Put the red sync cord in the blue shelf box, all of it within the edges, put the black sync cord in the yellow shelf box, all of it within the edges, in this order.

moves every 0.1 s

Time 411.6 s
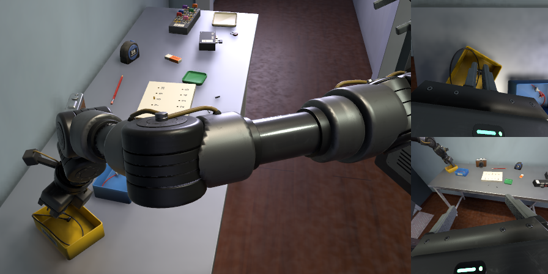C539 R613608506410542489482487597110e723611534 L424676405457588519540500592013e490589349

L500508502504480499500
L500508501504481499500
L501507501503485499500
L501505500503489499500
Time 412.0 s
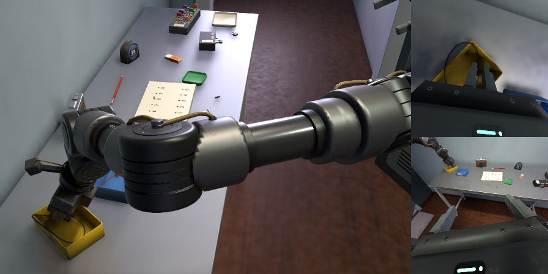C539 R613608506410542489482487597110e723611534 L424679405455588513516494599013e489593351

L501502500501494499500
hold
hold
L500500500
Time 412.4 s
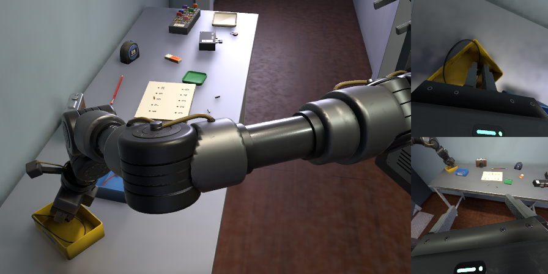C539 R613608506410542489482487597110e723611534 L424680405455588511510493599013e488594351

hold
L500500500501500500515
hold
L500500500500500500500
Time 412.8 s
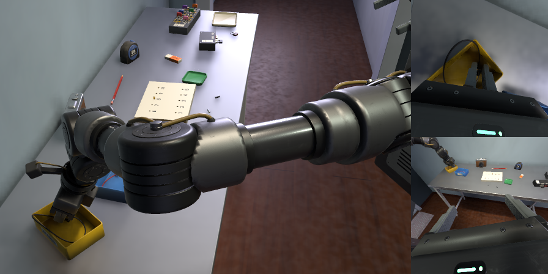C539 R613608506410542489482487597110e723611534 L424680406455588512510492599014e488594351

L500500500
hold
hold
hold
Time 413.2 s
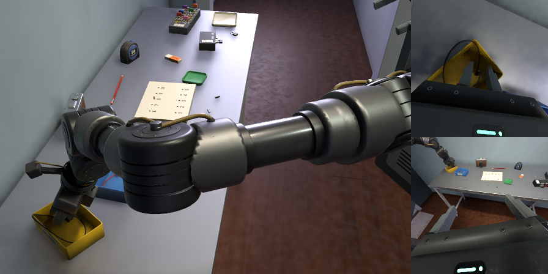C539 R613608506410542489482487597110e723611534 L424680406455588511511493599028e488594351

hold
L503494499
L507484498
L510474496
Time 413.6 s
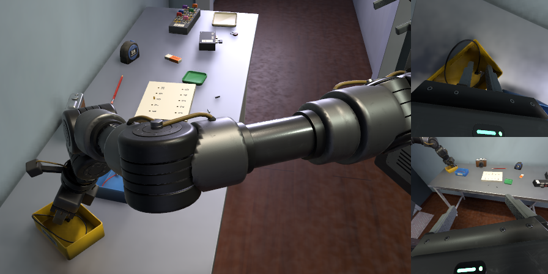C539 R612608506410542489482487597110e723611534 L425678405455588511511493599028e489592351

L510469493499502500500
L506472490497506501500
L500479489495512502500
L495487488493517502500
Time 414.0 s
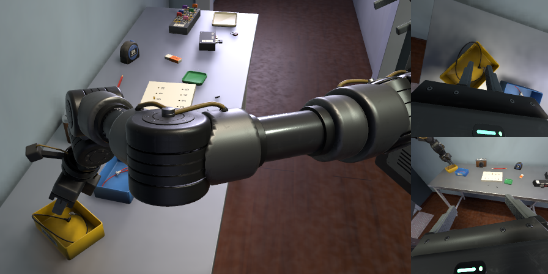C539 R613608506410542489482487597110e723611534 L427667402454588512518496598028e492585346

L492490487492519503500
L490491487492519503500
L489490485491519503500e505492495
L490492486492518503500e504494496
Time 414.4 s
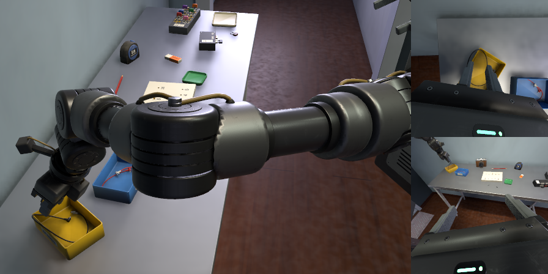C539 R613608506410542489482487597110e723611534 L424664397454588514542508590028e494581345

L491493488492518503500
L491498490494514502500
L492505493496509501500
L494508496498504501500
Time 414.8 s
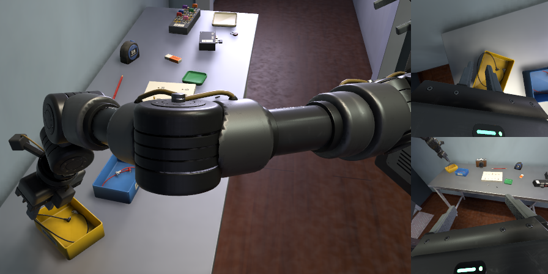C539 R613608506410542489482487597110e723611534 L420663393455588515558516580028e495579344

L497506499
hold
hold
hold
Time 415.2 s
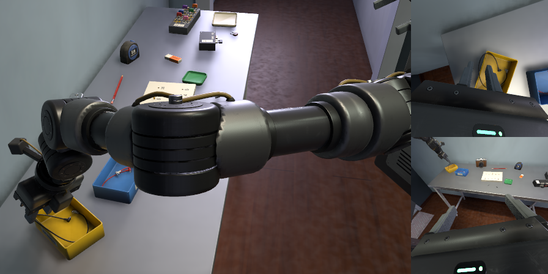C539 R613608506410542489482487597110e723611534 L419664393454588515559517579028e494580344

hold
L497507500500500500490
L495513501500499500500
L494518501
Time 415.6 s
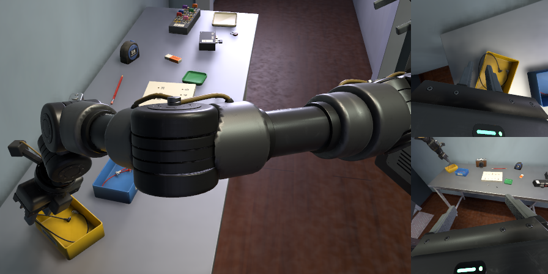C539 R613608506410542489482487597110e723611534 L418666393454588515559517579026e494581345

L494516501
L496510500
hold
hold
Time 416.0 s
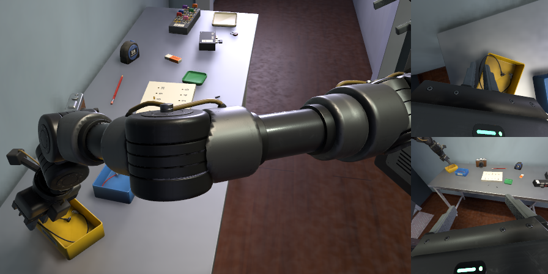C539 R613608506410542489482487597110e723611534 L417671393454588514558517579018e492584346

hold
hold
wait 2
L500500500500499500497
hold
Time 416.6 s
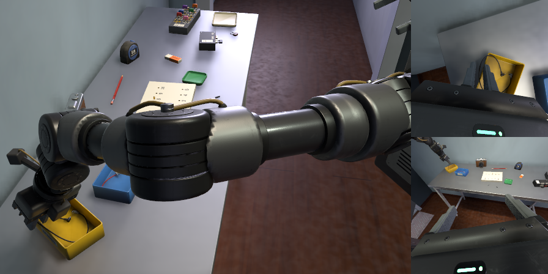C539 R613608506410542489482487597110e723611534 L417671393454588514558517580018e492584346

hold
hold
hold
hold
hold
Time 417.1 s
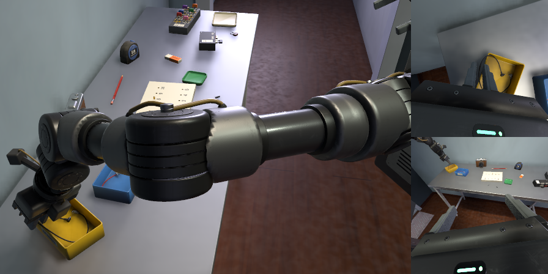C539 R613608506410542489482487597110e723611534 L417671393454588514557517580015e492584347

L501500500500500500497
hold
L500499500500500500497
L500499500
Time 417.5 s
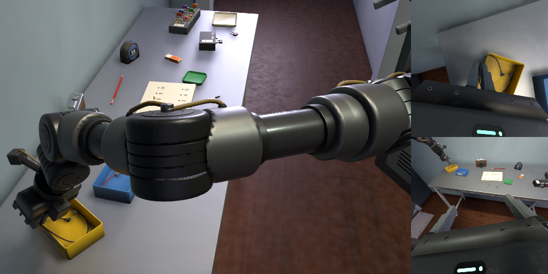C539 R613608506410542489482487597110e723611534 L417671393454588514557517580008e492584346

L500500500500500500497
hold
hold
hold
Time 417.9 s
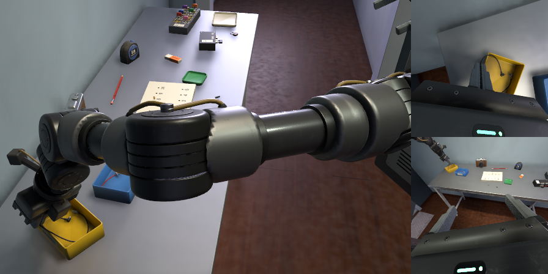C539 R613608506410542489482487597110e723611534 L417671393454588514557517580002e492584346

hold
hold
hold
L505500501499501499500
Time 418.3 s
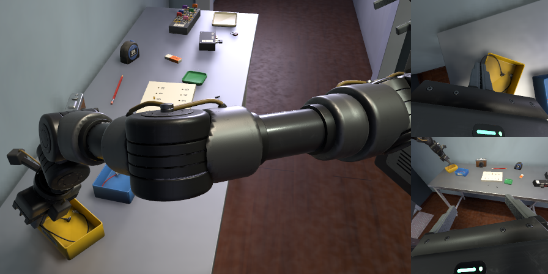C539 R613608506410542489482487597110e723611534 L417671393454588514557517580002e492584346

L514501502498503497500
L521504503496504495500
L524506504496504494500
L518511503496503495500
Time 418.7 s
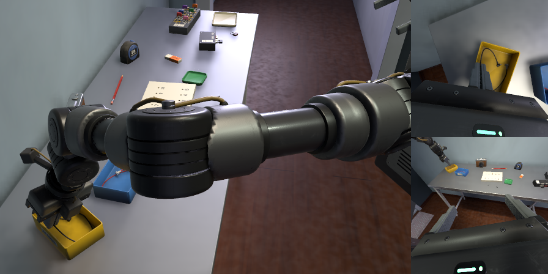C539 R613608506410542489482487597110e723611534 L424672394460591512562517576002e492583346

L510516502
L504520501
L501520500
L500515499
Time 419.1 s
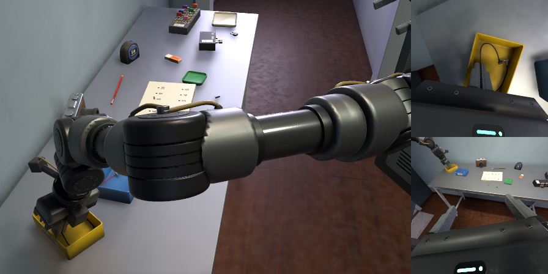C539 R613608506410542489482487597110e723611534 L426680394462592511563518576002e491586348

hold
hold
hold
L500500500
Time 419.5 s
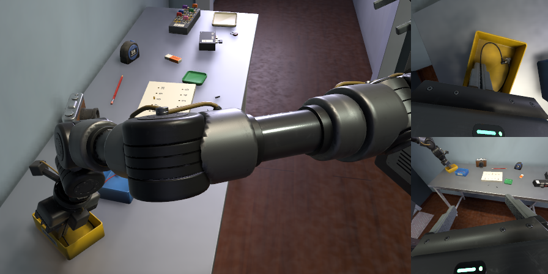C539 R613608506410542489482487597110e723611534 L426681394461592511563518576002e491587348

hold
hold
hold
hold
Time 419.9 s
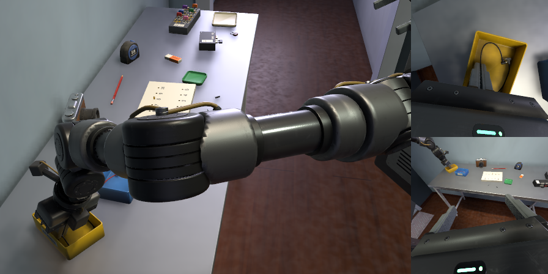C539 R613608506410542489482487597110e723611534 L426681394461592511563518576002e491587348

hold
L500500500500500500511
hold
hold
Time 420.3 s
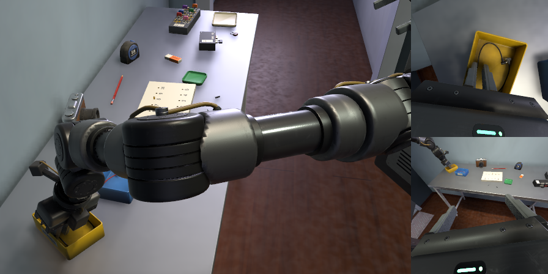C539 R613608506410542489482487597110e723611534 L426681394461592511563518576013e491587348

hold
hold
hold
L502496500
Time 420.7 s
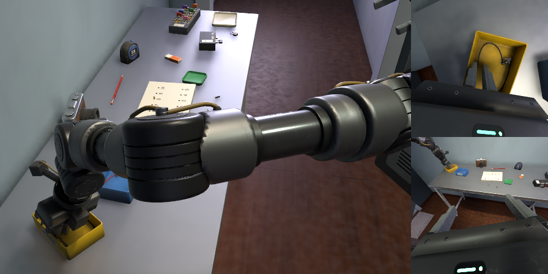C539 R613608506410542489482487597110e723611534 L426681394461592511563518576013e491587348

L505486499
L510475498
L514467497
L521465497e514476486
